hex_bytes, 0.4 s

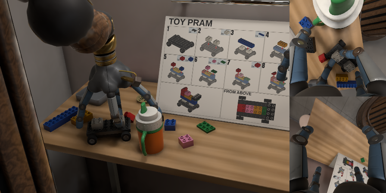R 365 496 880, 0 100 0, -78 0 62, 195, tips 0 -110 179, 109 0 179, 0 109 179, -109 0 179. L -144 661 1087, 5 100 -1, 4 -1 -100, 25, tips 0 22 178, 116 0 177, 0 -23 178, -116 0 177. Base. Camera 716, -5 48 88, 99 10 0

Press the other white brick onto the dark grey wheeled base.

8008008008008008000008008008008008008008008008008008008007FF7FE7DB800800800D7180087682D80080080080075983B800800800800800800
